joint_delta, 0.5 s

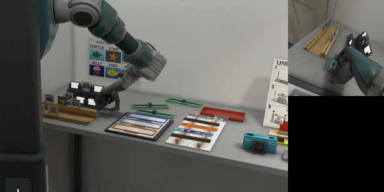R joints 36 40 -47 63 95 -69 -62, 508 -205 19, -27 10 -96, 39 92 -2, 27, tips 16 18 107, 16 76 108, 6 45 64, -10 43 57, -22 42 52. Torso joints 815. Base. Camera -1188 -323 651, 95 -2 -31, -1 -100 4

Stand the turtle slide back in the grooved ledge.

R439590507723390640587485t500504499i501495499m500500500r500500499l500500500 B500500500
